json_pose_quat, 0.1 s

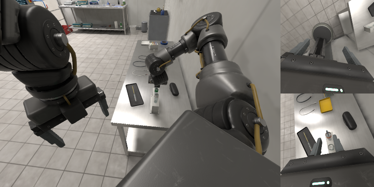R 457 -555 1039, 42 -55 -72, -79 -61 0, 36. L 312 -55 1266, 0 0 -100, 0 -100 0, 110. Camera 109 -58 1527, 51 -49 -71, -70 -72 0
{"right": {"position": [0.457, -0.555, 1.039], "rotation": [0.167, 0.832, -0.408, 0.337], "gripper": 0.036}, "left": {"position": [0.312, -0.055, 1.266], "rotation": [0.000, -1.000, 0.000, 0.000], "gripper": 0.110}}

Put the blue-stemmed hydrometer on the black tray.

{"right": {"position": [0.457, -0.559, 1.039], "rotation": [0.169, 0.826, -0.414, 0.342]}, "left": {"position": [0.312, -0.054, 1.266]}}
